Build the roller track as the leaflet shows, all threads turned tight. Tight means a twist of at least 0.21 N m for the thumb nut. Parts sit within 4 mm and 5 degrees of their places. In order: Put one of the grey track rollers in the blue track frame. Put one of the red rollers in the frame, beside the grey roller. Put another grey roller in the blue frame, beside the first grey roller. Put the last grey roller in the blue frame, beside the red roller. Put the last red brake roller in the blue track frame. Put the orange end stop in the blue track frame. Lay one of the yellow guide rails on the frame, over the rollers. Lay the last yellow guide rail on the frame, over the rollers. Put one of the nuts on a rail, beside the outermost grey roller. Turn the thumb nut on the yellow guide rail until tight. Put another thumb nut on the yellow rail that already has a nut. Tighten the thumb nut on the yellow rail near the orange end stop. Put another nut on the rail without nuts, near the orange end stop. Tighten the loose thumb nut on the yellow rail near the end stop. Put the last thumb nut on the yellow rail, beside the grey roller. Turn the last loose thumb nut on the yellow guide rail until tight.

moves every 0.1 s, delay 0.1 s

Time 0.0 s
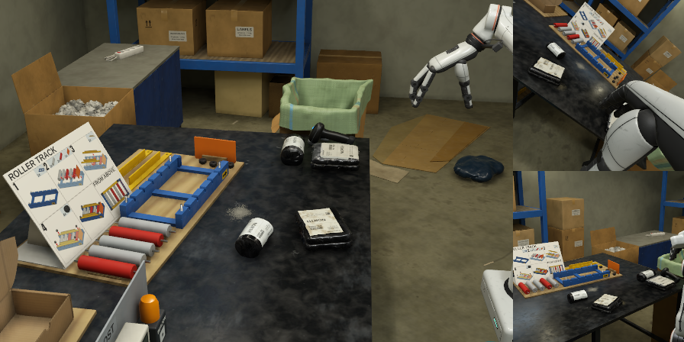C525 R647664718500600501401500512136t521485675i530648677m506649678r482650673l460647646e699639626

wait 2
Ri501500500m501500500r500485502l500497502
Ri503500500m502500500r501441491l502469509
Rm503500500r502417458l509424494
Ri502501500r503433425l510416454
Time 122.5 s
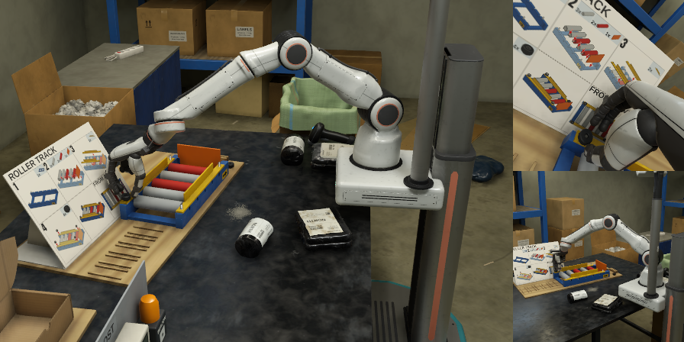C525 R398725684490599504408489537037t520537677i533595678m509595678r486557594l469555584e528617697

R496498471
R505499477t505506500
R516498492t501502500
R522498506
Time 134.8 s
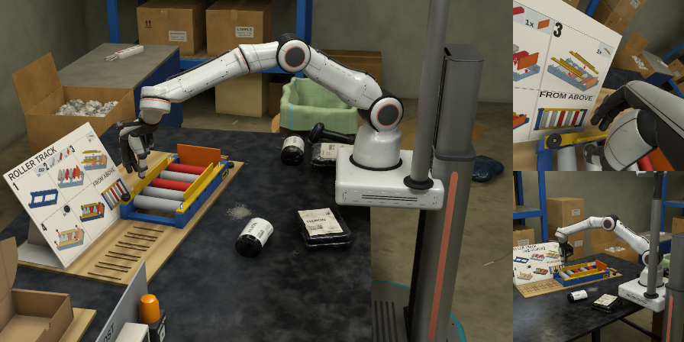C525 R408712698502600499438502578038t521537676i533596678m509596678r486557593l470555585e528616698

R527497551499488499500
R527498551499488499500
R526497549499488499500
R526497549500488500500
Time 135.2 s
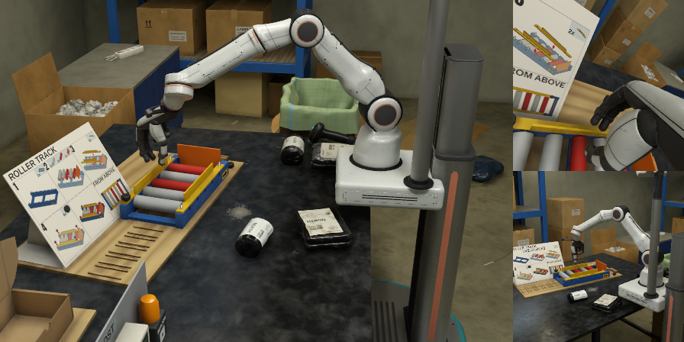C525 R419711719504600499424504565038t521537676i533596678m509596678r486557593l470555585e539602710

R526498549500488500500
R527498550499488500500
R525497548499489501500
R524497545499490501500
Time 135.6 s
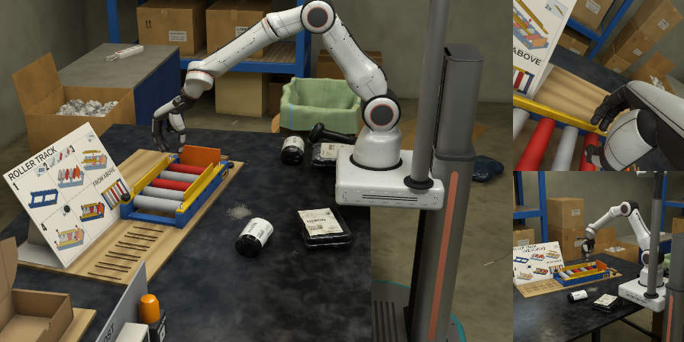C525 R430710741505600499413505549038t521537676i533596678m509596678r486557593l470555585e549595720

R522498541499490501500
R520499537500491501500
R519499535500491501500
R518500532500492501500
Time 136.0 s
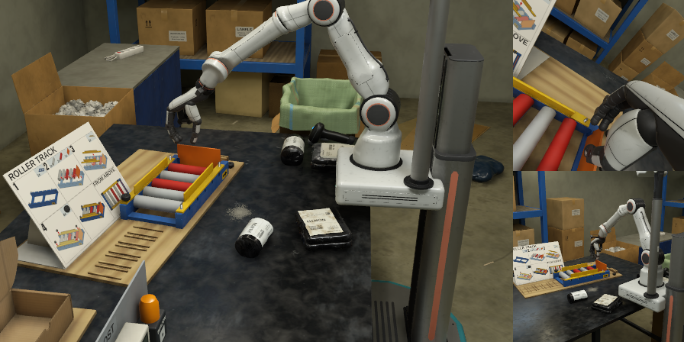C525 R439710759503600499407503536038t521537676i533596678m509596678r486557593l470555585e555591727

R517505531500492501500
R517510530500492501500
R516514529500492502500
R515524525501492502500
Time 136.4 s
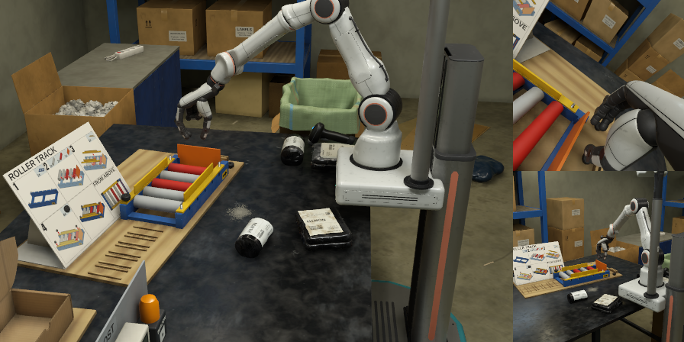C525 R446712773502600499403502524038t521537676i533596678m509596678r486557593l470555585e557592734

R512535521501492501500
R508539513501495501500
R503533505500498501500
R502524500
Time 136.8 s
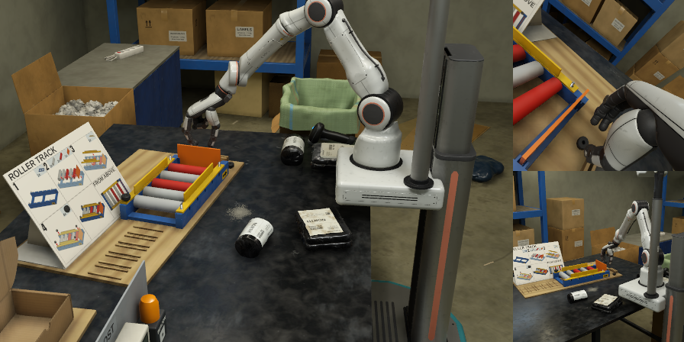C525 R450726782500600500401500514038t521537676i533596678m509596678r486557593l470555585e553597742

R501515499
R501506499
hold
hold
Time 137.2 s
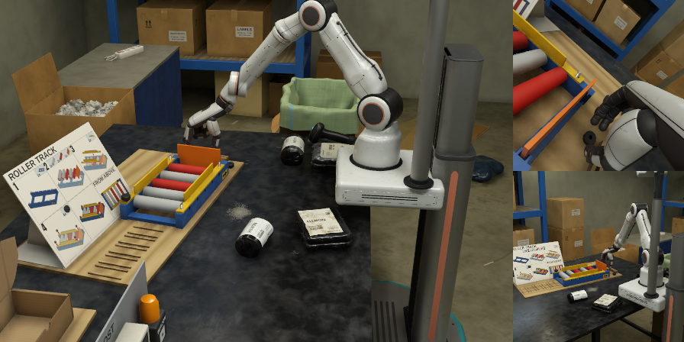C525 R451734783500600499401500513038t521537676i533596678m509596678r486557593l470555585e550600744

hold
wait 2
R500499498
hold
hold
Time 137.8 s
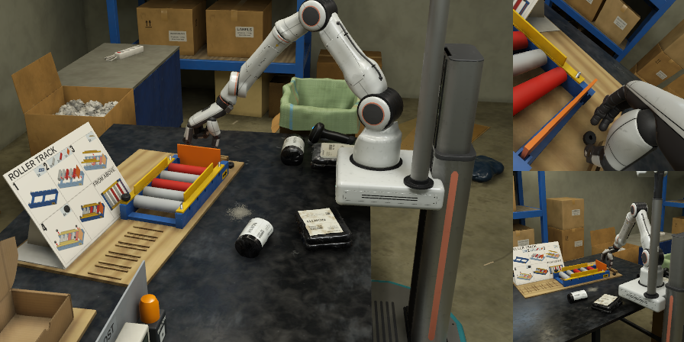C525 R451734782500600500401500513038t521537676i533596678m509596678r486557593l470555585e550600744

hold
R501502501
R500506501501499500500
R500511501
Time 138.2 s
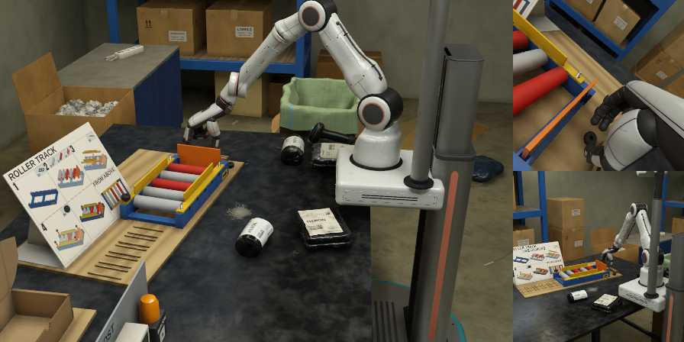C525 R451735782500600500401500513038t521537676i533596678m509596678r486557593l470555585e550600744

R500513500
R501510500
R500506500
hold
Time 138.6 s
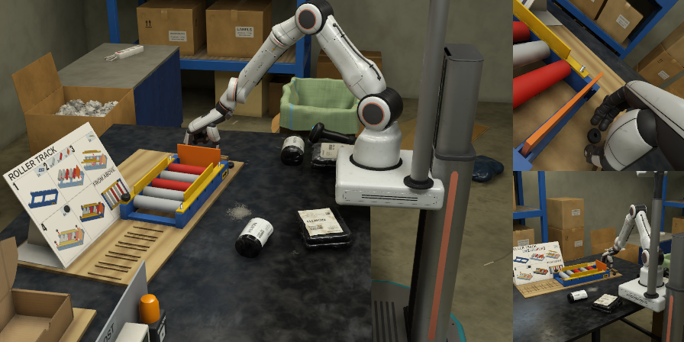C525 R450740783500600500401500512038t521537676i533596678m509596678r486557593l470555585e547603746

hold
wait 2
Rt500502500i500498500m500497500
Rt500507500i500492500m500491500
Rt500511500i500489500m500488500
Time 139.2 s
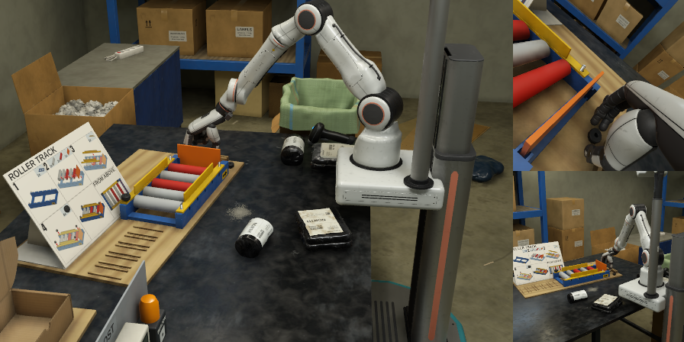C525 R450740783500600501401500512037t521537676i533596678m509595678r486557593l470555585e547603746

Rt500510500i500490500m500494500
Rt500498500i500495500m500500499
Rt500503498i500499499m500496498
Rt501509497i499497498m499493497r500501497l500501497
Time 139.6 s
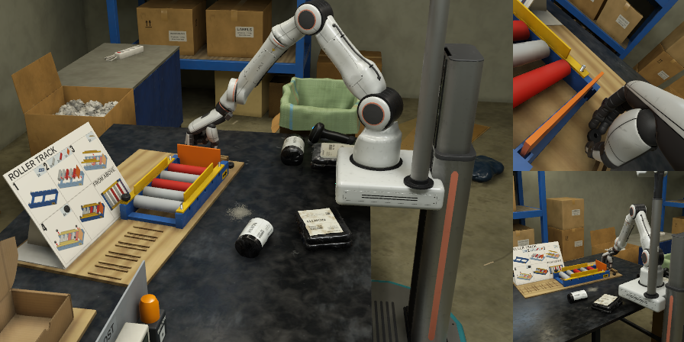C525 R450740783500600501401500512023t521543677i534586679m509588679r486557593l470555585e547603746

Rt501513497r500500496l501500496
R501498500i499497499r500500496l501501496
R501494500i499496499r500500496l501501496
R501487500m500494498r500500496l501501496
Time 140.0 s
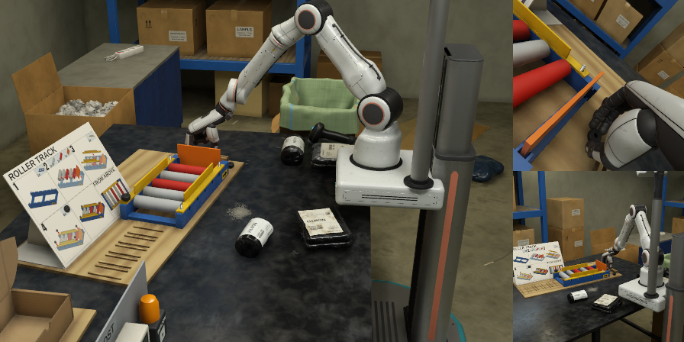C525 R450740783500600501401500512021t522544676i533587678m508587678r486557589l470556581e547603746

R501476499r499501496
R500466499i500495499r499501496l500501497
R496458496500503500500t500512497m500493498r500501496l500501497
R492456492500507500500t500514496i499494498m500492497r500501496l500501497
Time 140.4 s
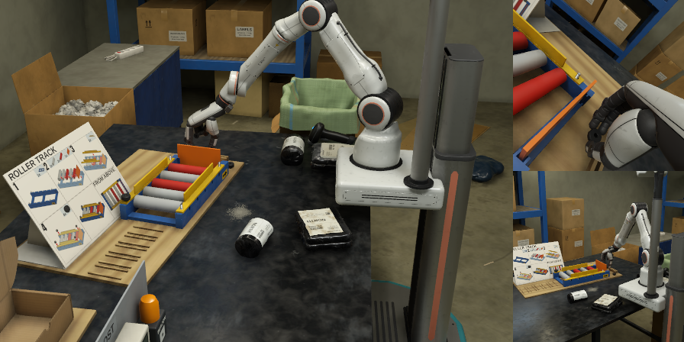C525 R450731783500600501401500512021t522544676i533587678m509587678r486558584l470557577e551599743

R486463486500509500500i499494498l500501497
R482473483500509499500r499502498
R479480481500508499500l500501499
R477486480500509500500
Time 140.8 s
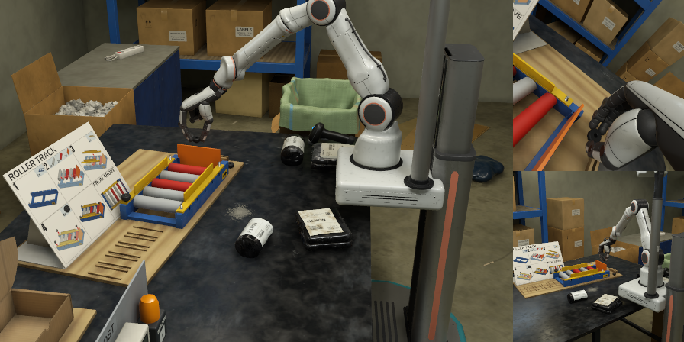C525 R444716777500600500403500524021t522545676i534586678m509587678r486559580l469559573e555594736

R476491478500509500500r500502499
R476496478500508500500
R473500476500509500500
R472506475500509501500
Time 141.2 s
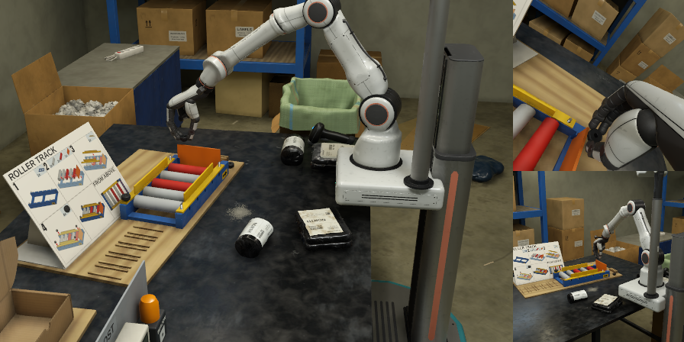C525 R434712768500600500407500536020t522545676i534586678m509587678r486561579l469559572e551595731

R479513480501506501500
R487518488501503501500
R495516495
R499510499
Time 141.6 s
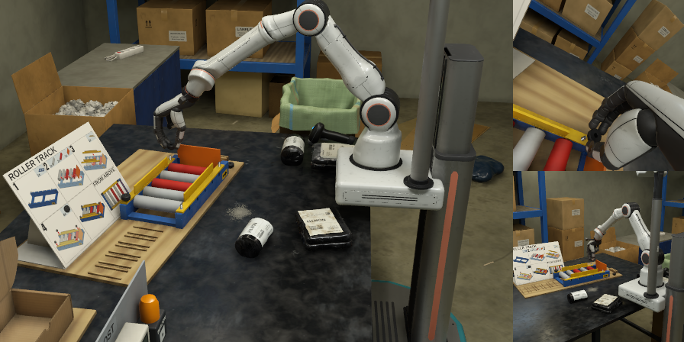C525 R424717760500600500411500545020t522545676i534586678m509587678r486561579l469559572e543600728

R501504500
hold
hold
hold
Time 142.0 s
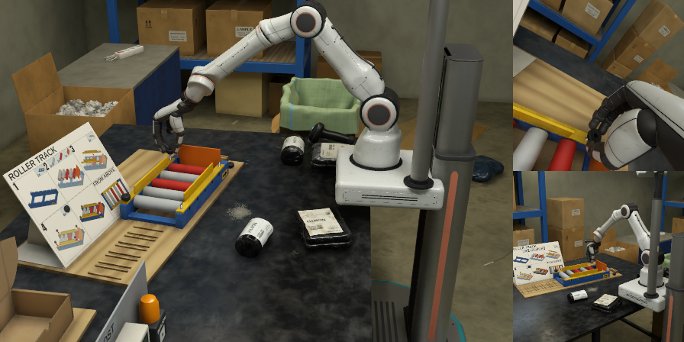C525 R424720759500600500411499545020t522545676i534586678m509587678r486561579l469559572e542601728

hold
hold
R501499501
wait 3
R501500500
R501503499t499514496
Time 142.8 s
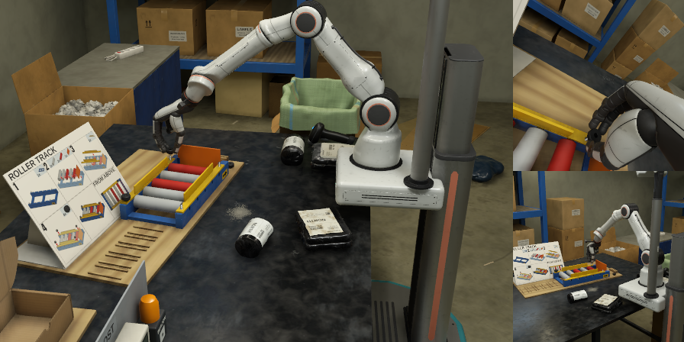C525 R424720760499600500411499545020t522545676i534586678m509587678r486561579l469559572e542601728

R500505499
R499505499
R499503499
R501504500
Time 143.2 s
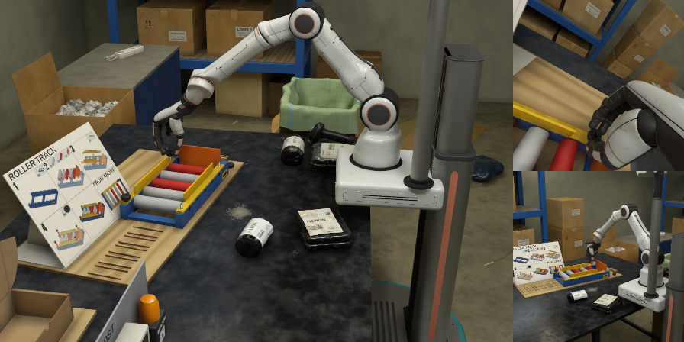C525 R423722759500600500411499545020t521545676i534586678m509587678r486561579l469559572e541602729

R501505500
R501505500
hold
hold
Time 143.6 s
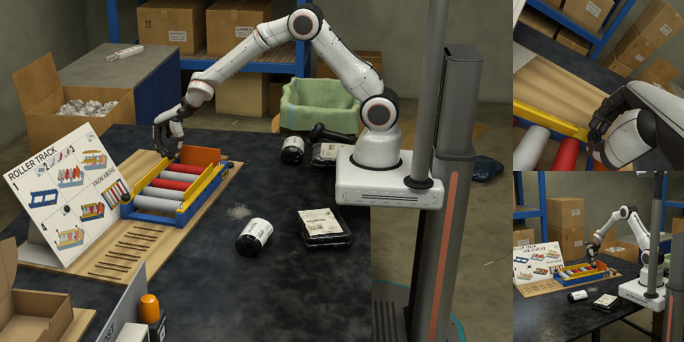C525 R423724759500600500411499545020t521544676i534586678m509587678r486561579l469559572e540603729

R501500500t500510497i499495498m500494498
Rt500503499i500498499m500498499
Rt500499500i500501500m500501500
Rt500499500i500502500m500501500
Rt500499500i500502500m500502500
Rt500498500i500502500m500502500
Rt500494500i500506500m500507500r500499502l500499502
Rt500495500l500500504
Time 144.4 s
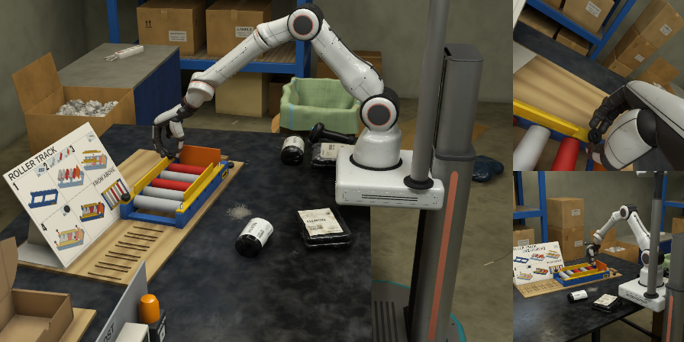C525 R423725759500600500411499545027t521541676i534589677m509590678r486561579l469559572e540603729

Rt500498500i500505500r500497508l501497507
Rr500498505l501499504
R500499501i500501501r500496506l501498506
R497500502500501501500r500498505l501498504
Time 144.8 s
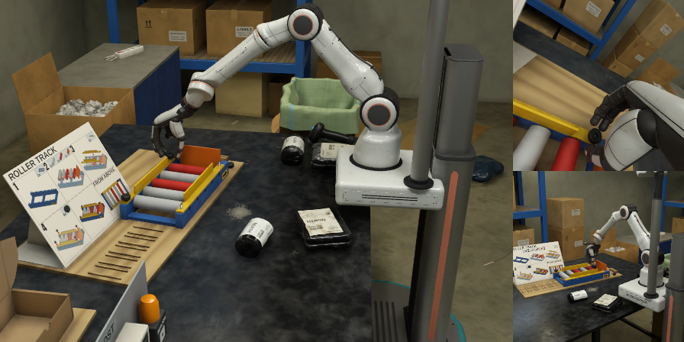C525 R423725759500600500411499545036t521538676i534595677m509596678r486558586l469557579e540603729

R493501503501501503500l501498504
R487500497r500500503l501500502
R482499493r500501502l500500502
R478500498t502505500r500501502
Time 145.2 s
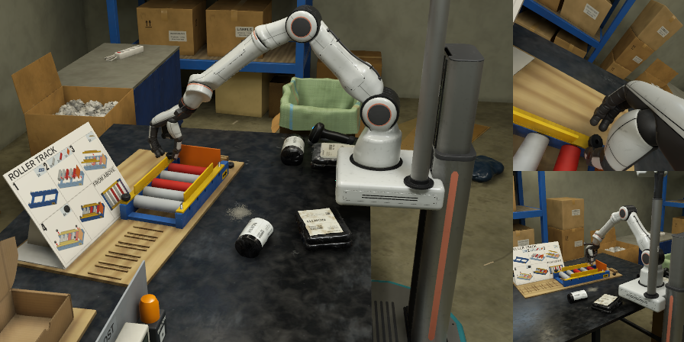C525 R419725759497600501411497546042t520532677i534595678m509596678r486556592l470555584e538605729

R477499508t501508500
R485498518t499510499
R496498524t497509499
R509499522t494505499
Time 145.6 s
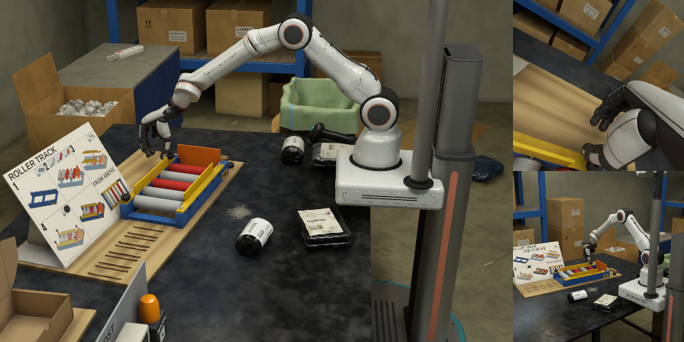C525 R411725762498600501411497546035t527539677i534595678m509596678r486557593l469555585e533610730

R519499515t494500499
R524500503t496496500
R524500492t497493501
R517501482t500490502
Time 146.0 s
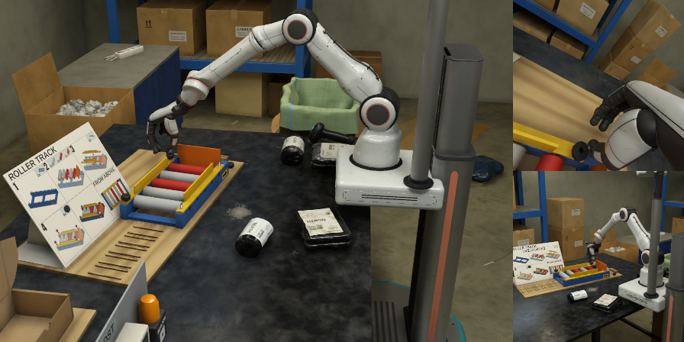C525 R418725767496600501411496546026t518547674i534595678m509596678r486557593l469555585e536607732

R507501476t503488502
R494500477t507490502
R483500483t510496502
R477500496t509502501
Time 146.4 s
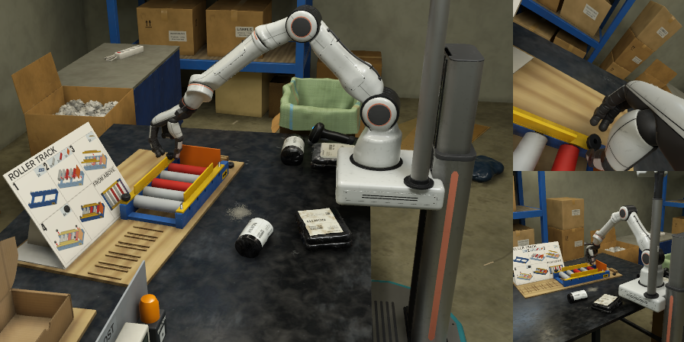C525 R419725759497600501411497545044t517530677i534595678m509596678r486557593l469555585e538605729

R478499507t506507500
R486498517t503509499
R496498523t499510498
R508498522t495508498
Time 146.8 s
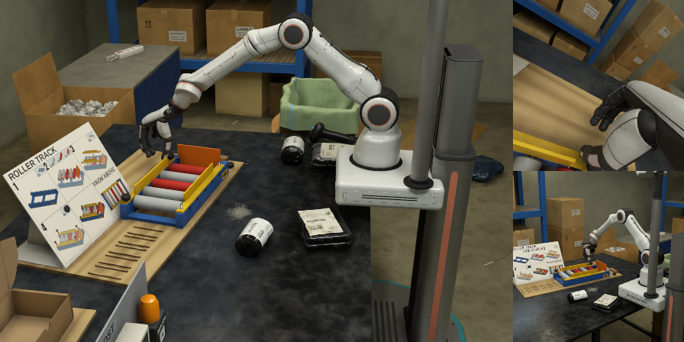C525 R411725762498600501411497546039t530535678i534595678m509596678r486557593l469555585e533610730

R519500516t492503499
R525501504t492498500
R525501493t493493501
R518501482t496488502
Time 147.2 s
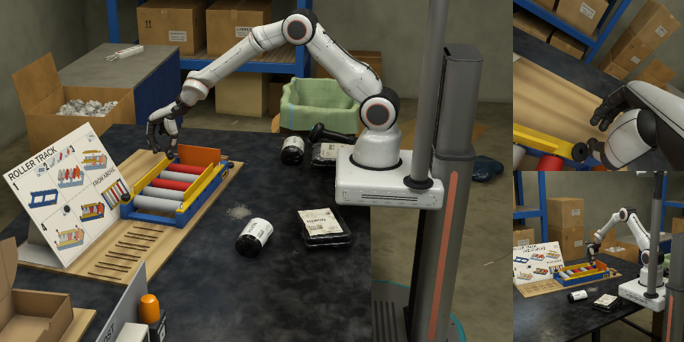C525 R418725767496600501411496546025t520549674i534595678m509596678r486557593l469555585e536608732

R508502476t500486503
R494502476t506486504
R483501482t510493503
R477499495t510501501
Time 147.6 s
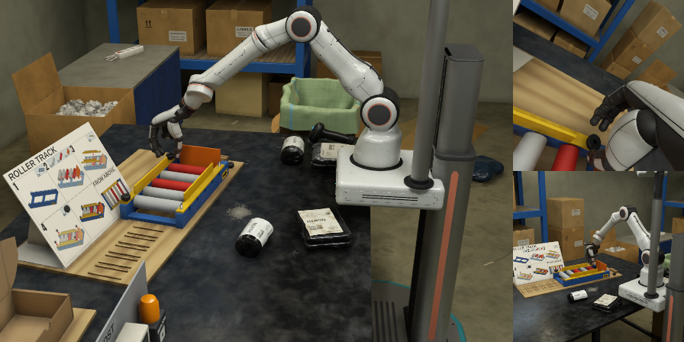C525 R419725759497600501411497545045t515529677i534595678m509596678r486557593l469555585e538605729

R478499508t507506500
R486499518t503509499
R496498523t499511498
R509498521t495509498
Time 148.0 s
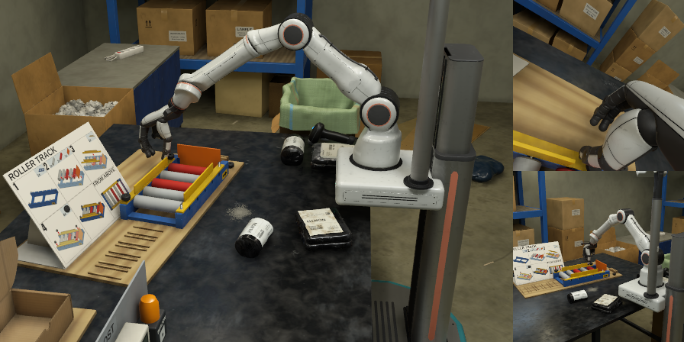C525 R411726762498600501411497546040t530534678i534595678m509596678r486557593l469555585e533611730

R519500516t492504499
R525501504t492499500
R526501493t493493501
R519501482t496489502
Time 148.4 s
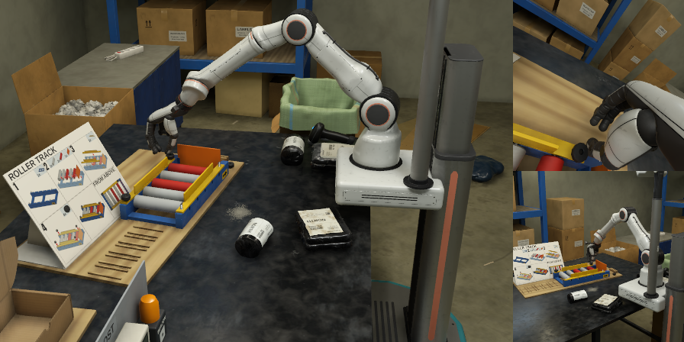C525 R418725767496600501411496546024t520549674i534595678m509596678r486557593l469555585e536608732

R508501476t500486503
R494501476t506487503
R483502482t510493502
R477501495t511500501
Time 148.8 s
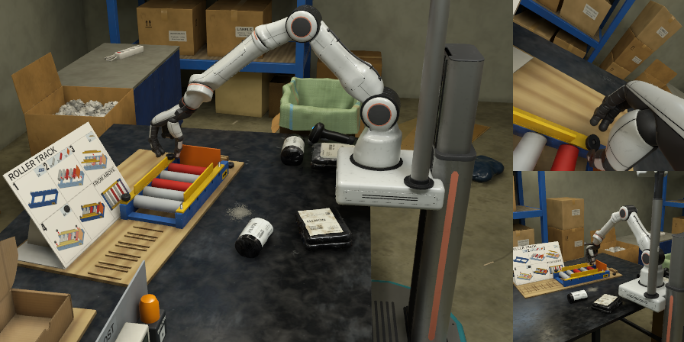C525 R419725759497600501411497545044t515530677i534595678m509596678r486557593l469555585e538605729

R478499507t508506500
R486498517t504509499
R496498523t500511499
R508498522t495509498
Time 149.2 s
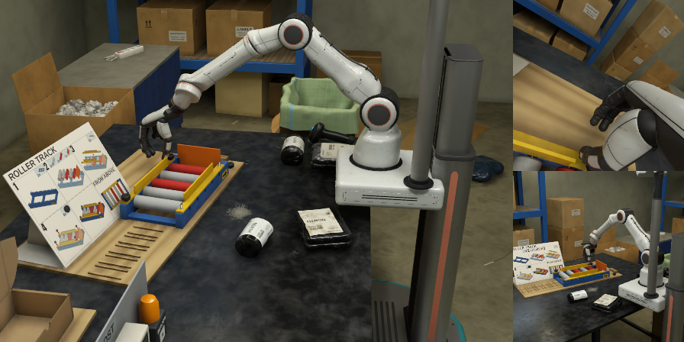C525 R411726762498600501411497546041t530532678i534595678m509596678r486557593l469555585e533611730

R517498518t492506499
R516499509t490500500
Rt492495501
Rt493492501
